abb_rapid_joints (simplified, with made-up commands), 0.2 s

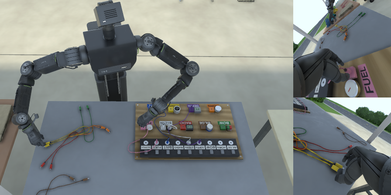R joints -46 55 29 88 109 -49 -46, 297 -501 37, -5 32 -95, 99 17 0, 12, tips 14 22 90, 14 57 91, 5 37 62, -8 34 56, -18 32 50. L joints 48 53 -80 115 77 -47 -32, 370 99 68, -3 1 -100, -7 100 1, 15, tips 13 -20 105, 13 -59 105, 6 -37 62, -8 -34 56, -18 -34 49. Torso joints 811. Base. Camera 1162 -169 1436, -57 21 -79, 31 95 3
T_ROB_R: MoveAbsJ [-46.2,55.2,29.1,87.7,108.9,-49.3,-46.5], v10, fine, tool0;
T_ROB_R: g_MoveTo 12.4;
T_ROB_R: Set_thumb [14.0,21.7,90.2];
T_ROB_R: Set_index [14.4,56.9,91.2];
T_ROB_R: Set_middle [5.2,36.5,62.2];
T_ROB_R: Set_ring [-8.5,34.0,55.7];
T_ROB_R: Set_little [-17.5,32.4,50.0];
T_ROB_L: MoveAbsJ [48.0,52.7,-79.9,114.6,77.4,-47.2,-32.2], v10, fine, tool0;
T_ROB_L: g_MoveTo 15.5;
T_ROB_L: Set_thumb [12.9,-19.7,104.5];
T_ROB_L: Set_index [12.7,-59.1,105.2];
T_ROB_L: Set_middle [5.6,-36.5,61.9];
T_ROB_L: Set_ring [-8.3,-33.7,55.5];
T_ROB_L: Set_little [-18.2,-33.6,49.0];
Set_torso [811.4];
Set_base [0.0,0.0,0.0];

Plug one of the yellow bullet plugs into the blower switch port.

T_ROB_R: MoveAbsJ [-46.2,55.2,29.1,87.8,108.8,-49.2,-46.4], v10, fine, tool0;
T_ROB_R: g_MoveTo 12.3;
T_ROB_R: Set_thumb [14.1,21.8,90.2];
T_ROB_R: Set_index [14.4,56.2,91.1];
T_ROB_R: Set_middle [5.2,36.8,61.5];
T_ROB_R: Set_ring [-8.5,34.0,55.9];
T_ROB_R: Set_little [-18.0,32.3,49.3];
T_ROB_L: MoveAbsJ [52.6,56.8,-75.3,120.6,84.6,-51.7,-27.9], v300, fine, tool0;
T_ROB_L: g_MoveTo 15.3;
T_ROB_L: Set_thumb [12.9,-19.8,104.5];
T_ROB_L: Set_index [12.5,-58.9,105.1];
T_ROB_L: Set_middle [5.6,-36.6,62.1];
T_ROB_L: Set_ring [-8.3,-33.9,55.4];
T_ROB_L: Set_little [-18.1,-33.6,49.1];
